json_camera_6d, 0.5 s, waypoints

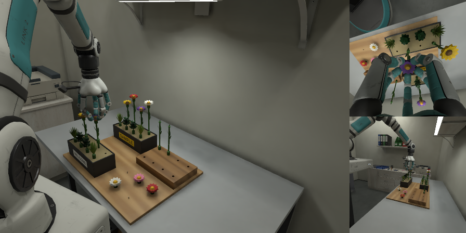R -306 -5 872, -3 92 39, 39 -35 85, 32, tips 0 -25 146, 23 -8 146, 14 19 146, -14 19 146, -22 -8 146. Camera 589, 4 -91 -41
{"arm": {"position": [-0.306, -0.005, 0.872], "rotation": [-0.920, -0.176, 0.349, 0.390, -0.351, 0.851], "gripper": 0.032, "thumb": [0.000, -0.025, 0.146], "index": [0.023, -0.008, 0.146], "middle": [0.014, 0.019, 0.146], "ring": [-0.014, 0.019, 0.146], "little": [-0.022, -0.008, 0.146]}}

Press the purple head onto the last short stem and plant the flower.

{"arm": {"position": [-0.305, 0.000, 0.874], "rotation": [-0.920, -0.176, 0.349, 0.390, -0.351, 0.851], "gripper": 0.017, "thumb": [0.001, -0.008, 0.137], "index": [0.004, -0.002, 0.135], "middle": [-0.001, 0.000, 0.133], "ring": [0.002, 0.002, 0.133], "little": [-0.007, -0.004, 0.139]}}
